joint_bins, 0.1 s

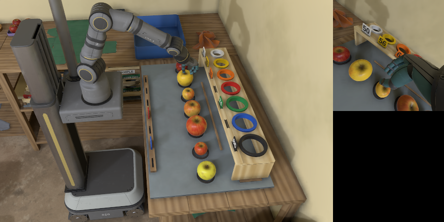R joints 23 12 19 111 26 33 -22, 500 36 156, -15 27 -95, 99 7 -14, 22, tips 13 22 104, 17 56 106, 4 56 105. Torso joints 512. Base. Camera 279 -1105 1028, 7 71 -70, 99 -10 0

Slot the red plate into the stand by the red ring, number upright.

138 123 127 138 144 131 107 69 128 128 128 128 128 128 128 128 128 128 128 128 128
